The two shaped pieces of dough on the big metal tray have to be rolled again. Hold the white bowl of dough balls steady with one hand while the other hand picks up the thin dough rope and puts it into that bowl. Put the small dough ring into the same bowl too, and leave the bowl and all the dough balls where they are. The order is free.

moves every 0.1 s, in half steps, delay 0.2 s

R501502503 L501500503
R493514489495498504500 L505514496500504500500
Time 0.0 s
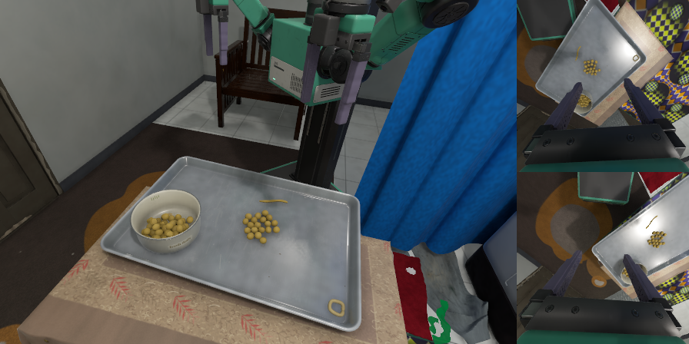C538 R476551436500600500552500415080e475506508 L533547357500600500552500415080e591505401

R480534467489494510500 L512538484499512502500
R467552447484492514500 L519560469499520502500
R459564433480490518500 L522574460501526503500
R453570427478488521500 L524580456501528503500e520540475
R453570427478488521500 L526580457498528503500e520538479
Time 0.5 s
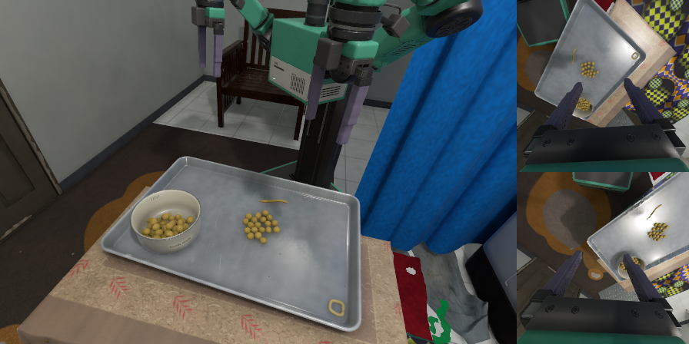C538 R470561426491599490557497418080e473509504 L536558351499600500541501409080e595511397

R453568427476488520500 L528580458496528502500e517540480
R454568425475488522500 L526580457498528503500e512540479
R454570425477488523500 L526582457499528502500
R454570425477488523486 L526582457499528502481
R455568424475488522500 L526580457498528503500
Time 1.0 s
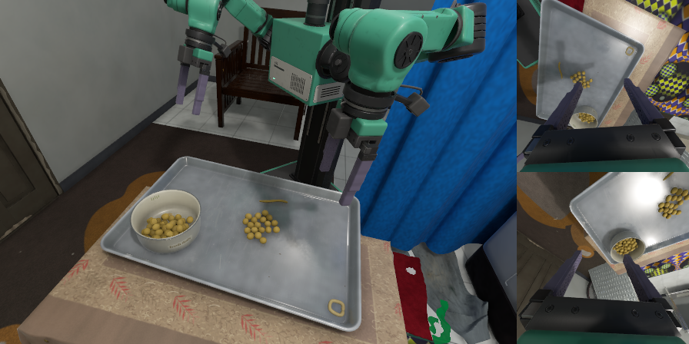C538 R457579406475592469567493426080e471517496 L543580339496600501515502401080e599522391

R454566425475488522474 L526580457498528503466
R456566426476488520500 L526580457496528502500
R456566426476488520488 L526582457496528502484
R454566425475488522500 L524580456498528503500
R457564425475488522492e511588455 L524580456499528502490
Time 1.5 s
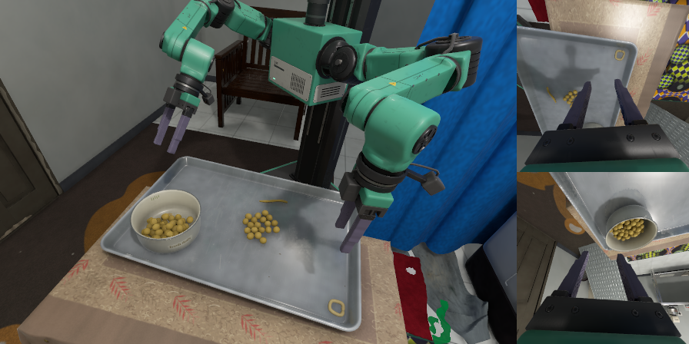C538 R445597385464577448576492435042e470530485 L550602327493600502488501401028e598534386

R462558432479490520500e517594461 L524570461497524501500
R467550447482492517500 L521558469497518501500
R478530468487494513500 L513536482499512502500
R489512487
L503502502
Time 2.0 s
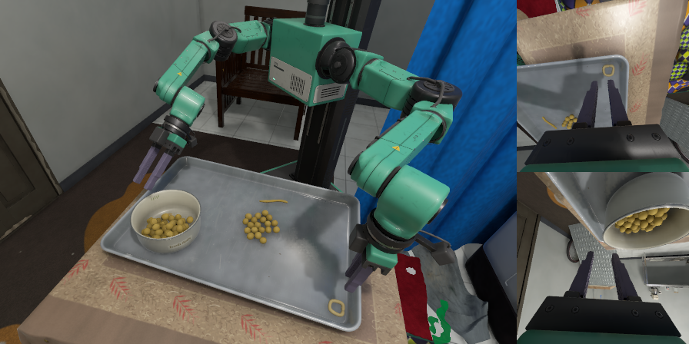C538 R436611369458561433582495443034e475551476 L555619317491600504469501405018e594555382

L502498504
hold
hold
hold
R501502505 L501500505
L500500507
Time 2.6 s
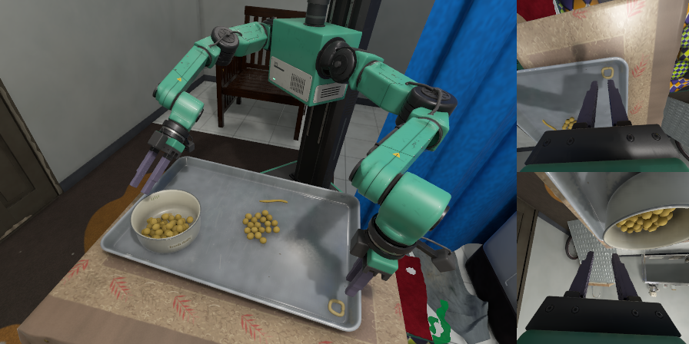C538 R436611368457560433582495444034e475552476 L555619317492600503469500405018e594555382

hold
hold
R502502504 L502504504
R503516502 L500520504
R502534501 L497540505e496526502
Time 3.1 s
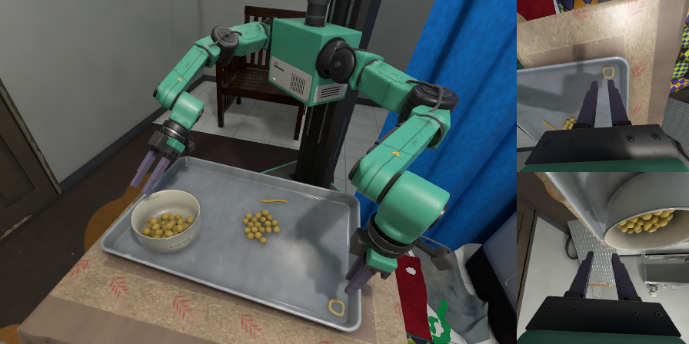C538 R436612369457560433582495444034e475552476 L555619317492600503469500405018e595554382

R502544501498500499500 L494554506e493536503
R502544501 L494556506e494536506
R502542501 L494546506497500501500e495528501
R503538502500500500466 L497536505
R503524502 L498526503
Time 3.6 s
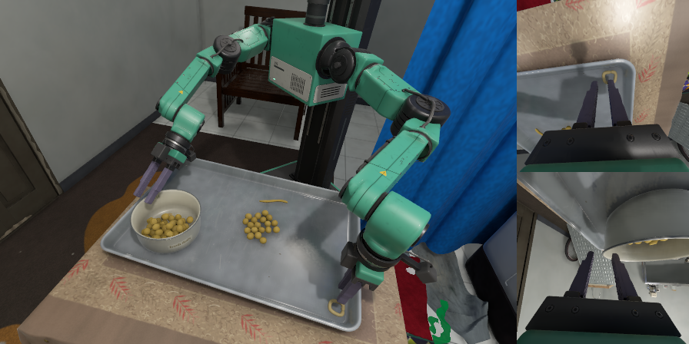C538 R436622368458560432582494444034e478560474 L554632318492600503469500405018e593562382

R501508503 L501520503
L501518503
L501518503
hold
L501506503
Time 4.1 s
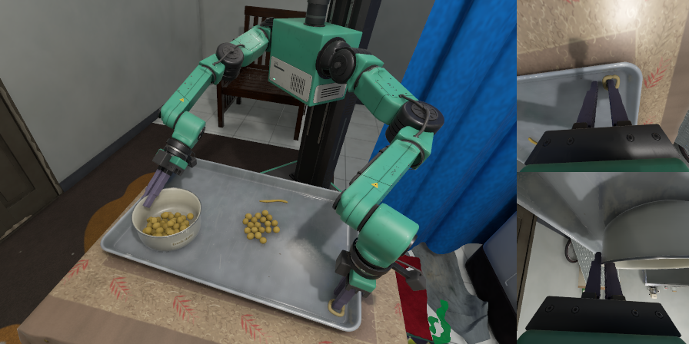C538 R436625368458560432582494443005e480563474 L553637319491600502469500405019e592565383

hold
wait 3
R501500498
hold
hold
hold
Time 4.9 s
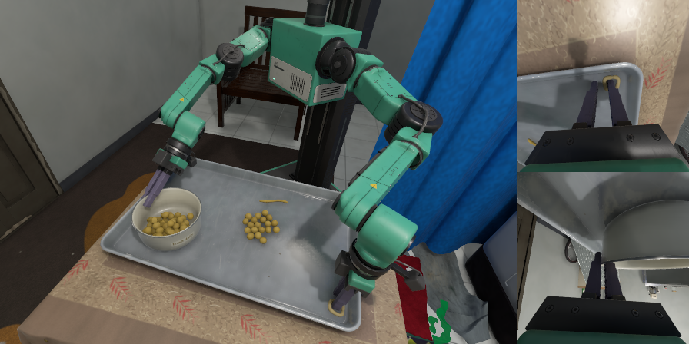C538 R436625368458560432582494444005e480564474 L553637319492600502469499405019e592565383

L501502503
L501500503
hold
hold
hold
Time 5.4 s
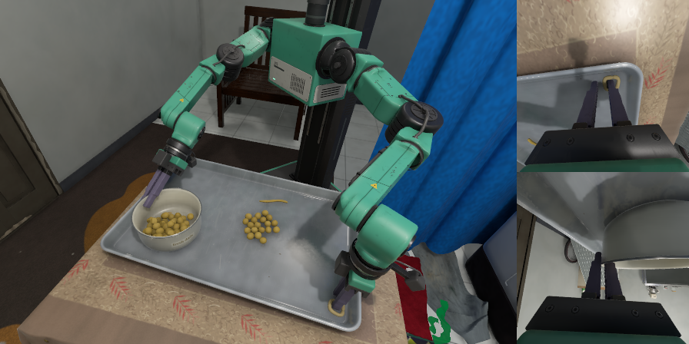C538 R436625368458560432582494444005e480563474 L553637319491600502469500405018e593565383

L501500503500500500489
hold
hold
hold
hold
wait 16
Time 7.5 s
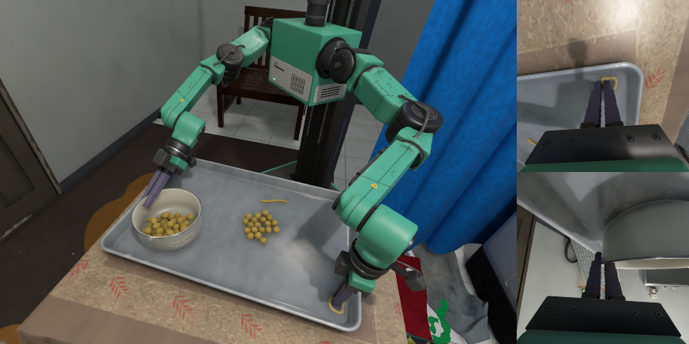C538 R436625368458560432582494444005e480563474 L553637319492600503469500405005e593565383

hold
hold
hold
hold
hold
R502500501
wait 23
L501496503
L499484502
L498470503
L491458506
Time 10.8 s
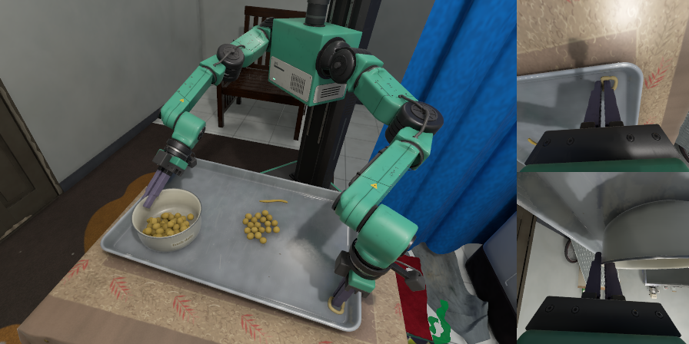C538 R436625368458560432582494444005e481564473 L553637319492600503469500405005e593564383

L487452511
L481454512
L482462510
L490478508
L499492506
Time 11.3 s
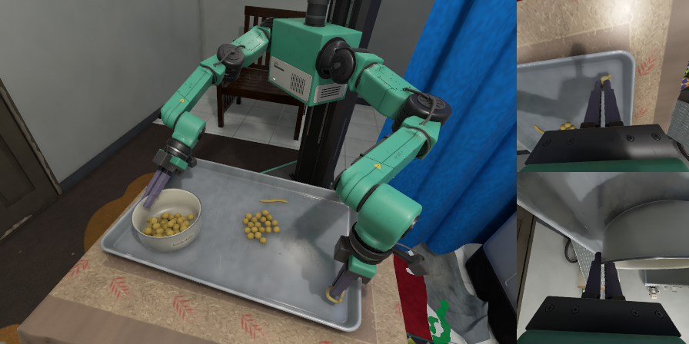C538 R436625368458560432582494443005e481564473 L550626320492600502469500405005e594559382

hold
L501500503
hold
hold
L472492516500498504500
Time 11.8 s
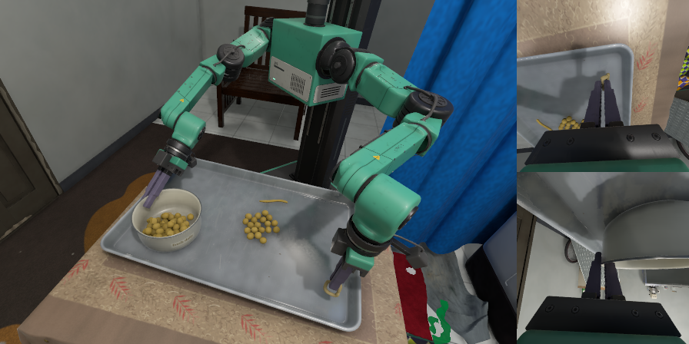C538 R436625368458561432582494444005e481564473 L549624320492600503469500405005e594559382

L437484530501494510500
L415478540503492514500
L406476543504490516500
L400474545503490518500
L400474545501490517500
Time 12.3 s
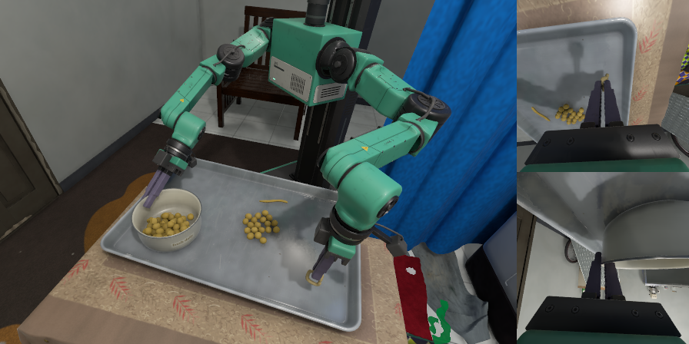C538 R436625368458561432582494444005e481564473 L535620326484599503473499404005e592562382

L400474545503490518500
L399474544503490518500
L399474544503492518500
L399474544503492518500
L399476544503490518500
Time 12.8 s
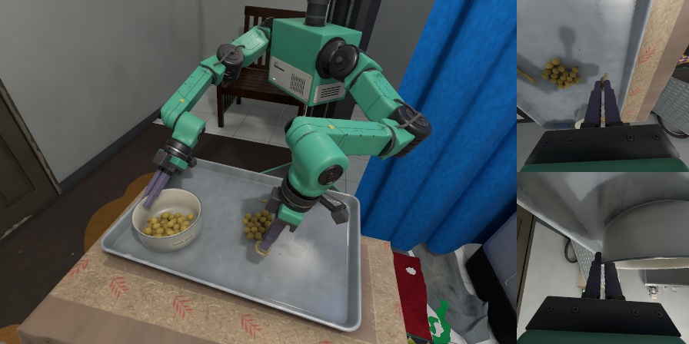C538 R436625368458561432582494444005e481564473 L507613338469595503482498402005e583570381

L398478545501490517500
L399484544501490517500
L399490544503490518500
L399494544503490518500
L401500543503490518500
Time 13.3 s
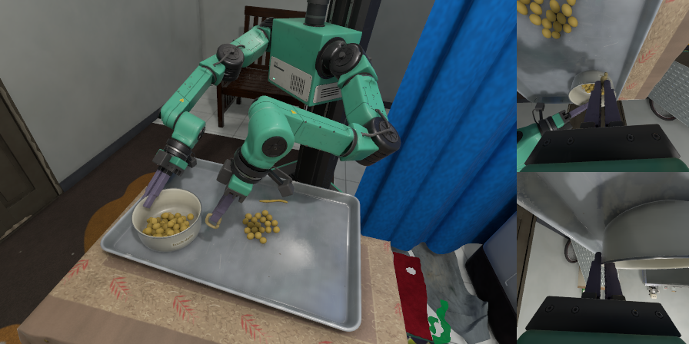C538 R436625368458561432582494444005e481564473 L480607349454589502492498400005e568577382

L417514536502492515500
L439530526500494512500
L467546515500496507500
L489556507500498504500
L499558502
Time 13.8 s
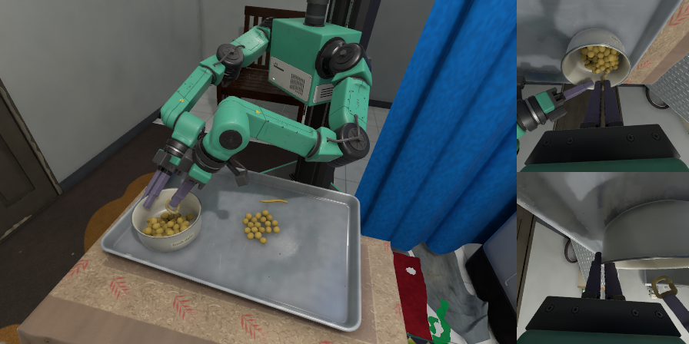C538 R436625368458561432582494444005e481564473 L458611358443582500499500400005e558583386

L502552501499500502521
L502532501
hold
hold
L502496501
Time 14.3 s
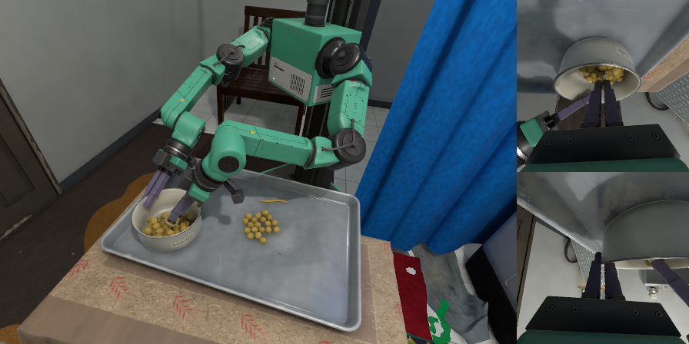C538 R436625368458561432582494444005e481564473 L457622358442582500499500400025e559586388

L502476501
L501456503
L501448503
L501454503
L499472502
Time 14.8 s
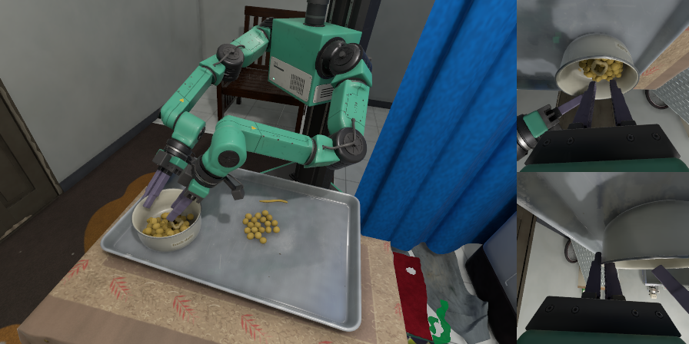C538 R436625368458561432582494444005e481564473 L458616358442582500499499400026e559584387

hold
L501500503
hold
L505500503499500497500
L527500514501498491500
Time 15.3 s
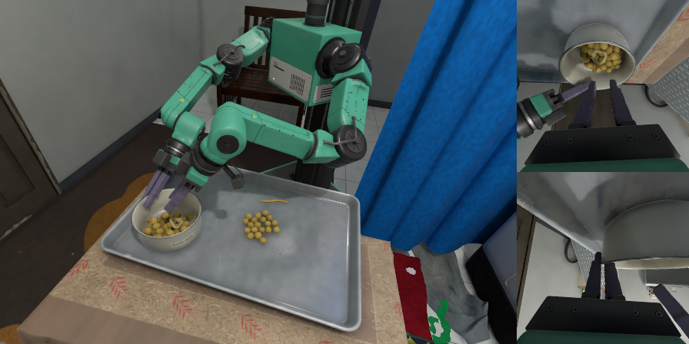C538 R436625368458561432582494444005e481564473 L457611358442582500499500400026e558583386

L553500528500496484500
L576500541502494478500
L589502547503494472500
L596504549503492469500
L597506552504492467500
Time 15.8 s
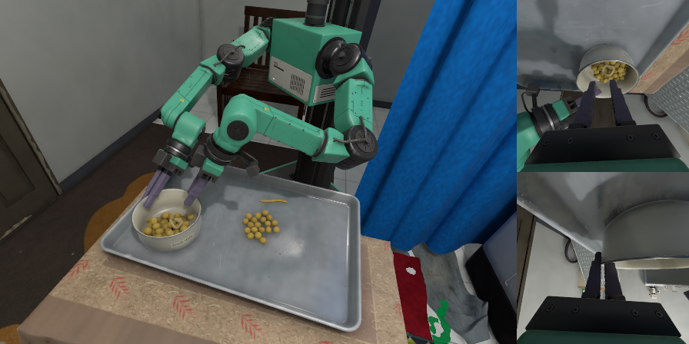C538 R436625368458561433582494443005e481564473 L472611366456590499503500400026e567582385

L597510552504494467500
R501500503 L597514552504494467500
L597516552504492467500e544466489
L597520552504492467500e548452487
L598522550505494468500e545458492
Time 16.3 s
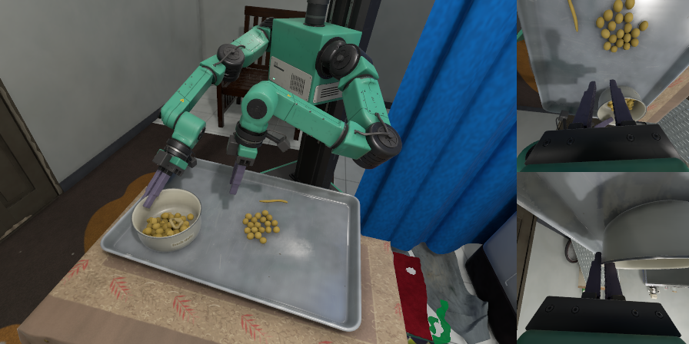C538 R436625368458561433582494443005e481564473 L497613379482598498511500401026e579577383

L595520551504494470500
L581516544504494474500
L564512534504494479500
L538508518
L514504508500500496500
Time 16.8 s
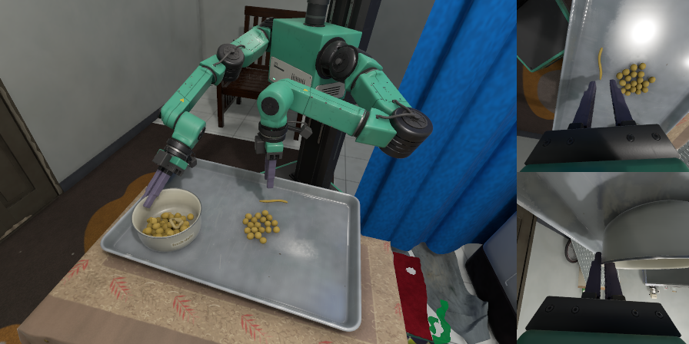C538 R436625368458561433582494443005e481564473 L519618390506600501516500401026e589567382

hold
hold
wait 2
L500502500
hold
hold
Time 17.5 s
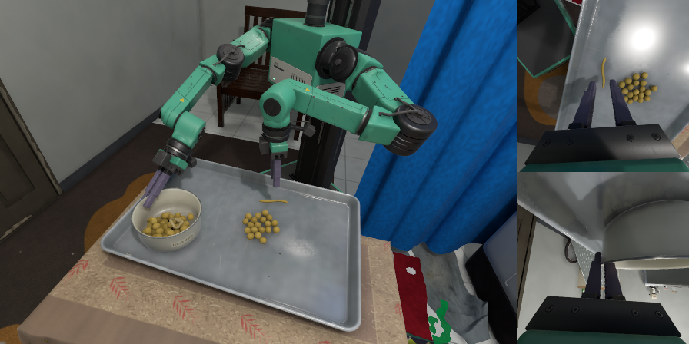C538 R436625368458561432582494444005e481564473 L521618391508600501516500401026e590567382

L502502501
hold
hold
L503526502
L505552503501498498500
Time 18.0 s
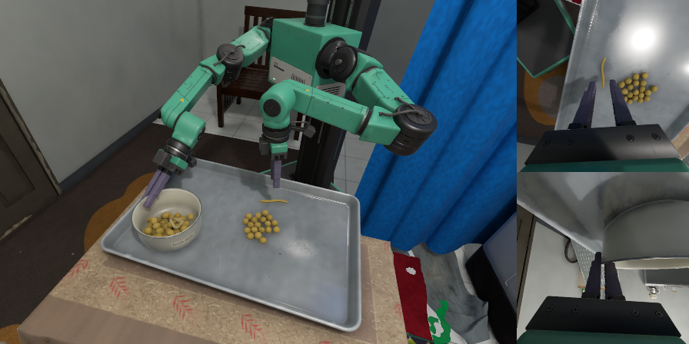C538 R436625368458561432582494444005e481564473 L521618391508600501516500401026e590567382

L505566503
L503564502
L503550502
L503534502
L501526503
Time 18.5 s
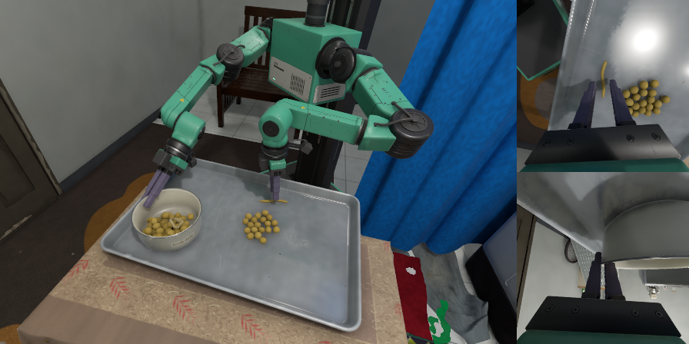C538 R436625368458561432582494444005e480563474 L522633391509600502517500402026e591571384

L501522503
L501514503
hold
hold
L500502500498500499481
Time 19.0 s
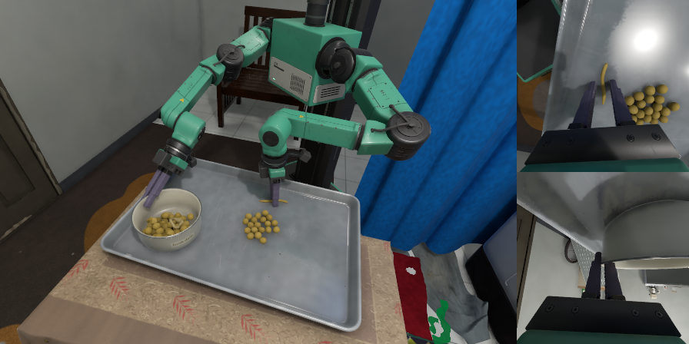C538 R436625368458561432582494444005e481564473 L522637391509600502517500402026e591572384

hold
L500502500500500500500
hold
L502498501
L499486502
L497470501
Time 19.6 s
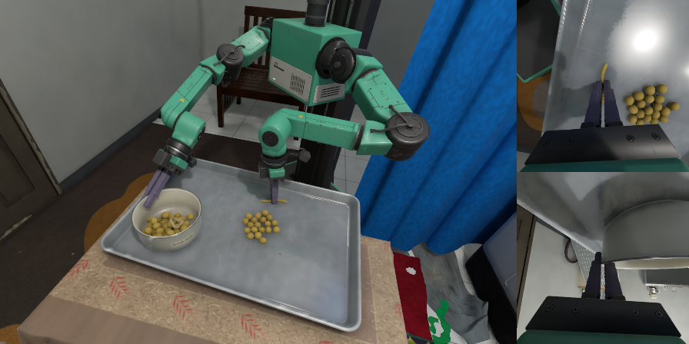C538 R436625368458561432582494444005e480564473 L522637391509600502517500401004e591573384

L490458497
L485452493
L481456493
L481464493
L489478495
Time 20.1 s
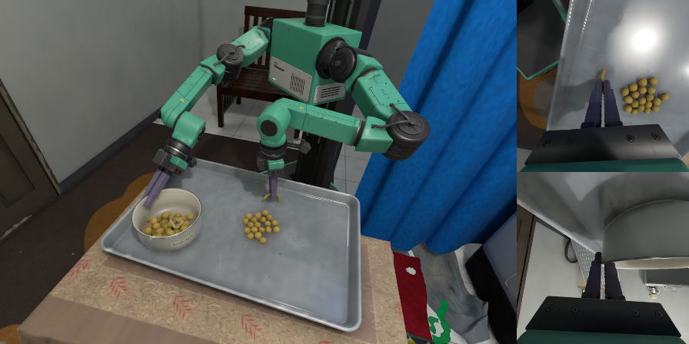C538 R436625368458561432582494444005e481564473 L520628390509600501517500401004e588572383

hold
hold
hold
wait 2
L474490489499502509500
L447476475499504518500
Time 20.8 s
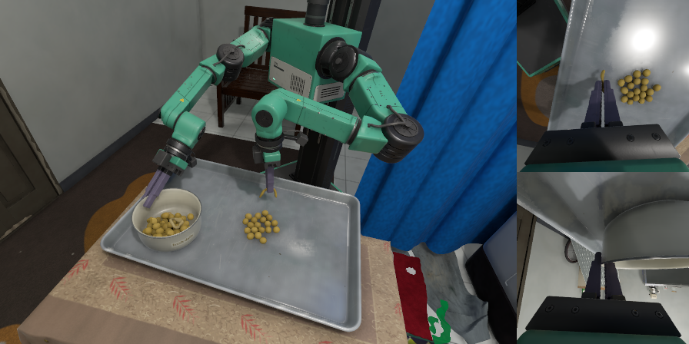C538 R436625368458561432582494444005e480563473 L518624389509600502517500402004e586573383

L429464464497506524500
L417460459498506527500
L412458456497508528500
L410458455496508530500
L409464454496506533500
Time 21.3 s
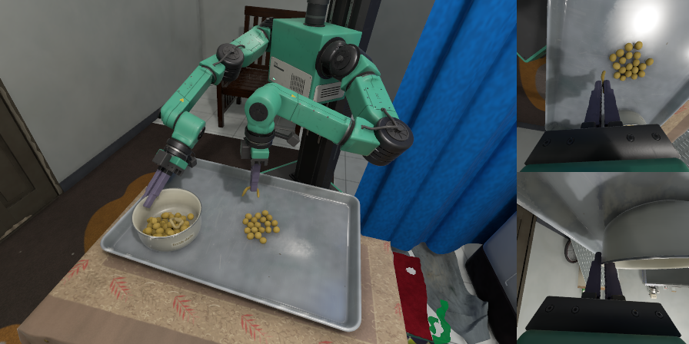C538 R436625368458561432582494444005e480563474 L501616380491600501513502401004e577577382

L407472453496506533500
L405480452495508535500
L403488452495508535500
L404496451495508535500
L409504454495506535500
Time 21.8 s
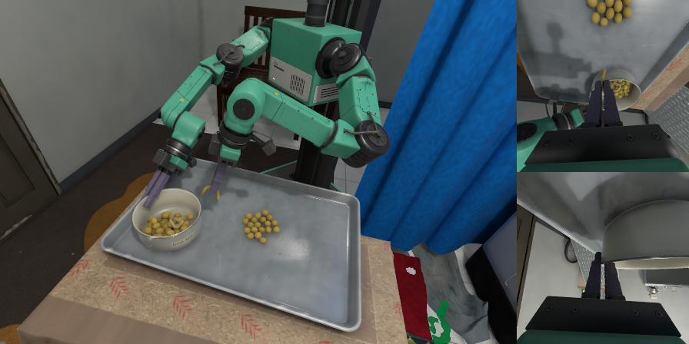C538 R436625368458561432582494444005e480563474 L476608367463593500505502400004e565579383

L432518466496504526500
L457532478497502517500
L480546490
L494554499498500503500
L499554502
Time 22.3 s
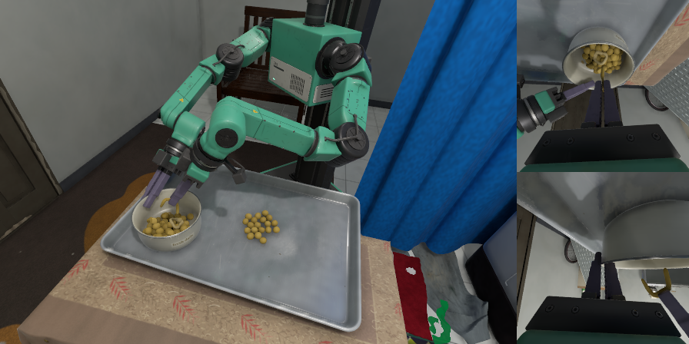C538 R436625368458561432582494444005e480563474 L458612358444583501500501400004e558582386

L502550501499500502522
L502530501
hold
hold
L502496504
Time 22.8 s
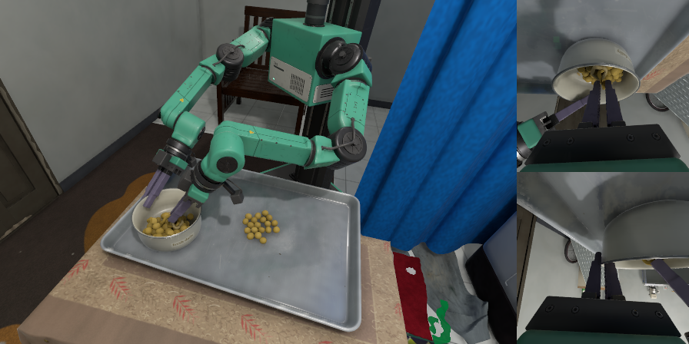C538 R436625368458561432582494444005e480563473 L457623358443582500500500400026e559585387

L508472502
L516444500
L525434501
L529444502
L520468503
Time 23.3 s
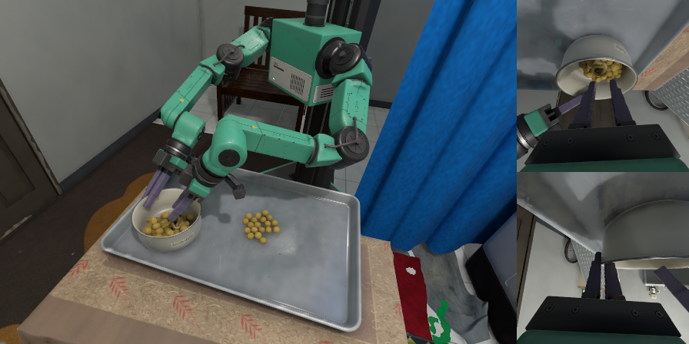C538 R436625368458561432582494444005e481563473 L460615358443582500500500400026e562583385

L508490502
hold
hold
R501500503499500502523 L515490514500500500508
R501494503 L531478526500500500517
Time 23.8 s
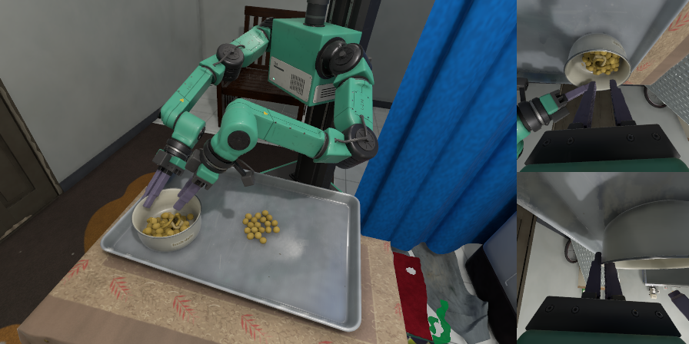C538 R436625368458561432582494444005e481563473 L463609358443582500500500400026e564581384

R501470503 L540472531
R504440505497500501535 L540472534500500500507
R511418521e453416528 L539474533
R518412536500500500510e453404542 L532478529
R518420539e469410540 L519486519
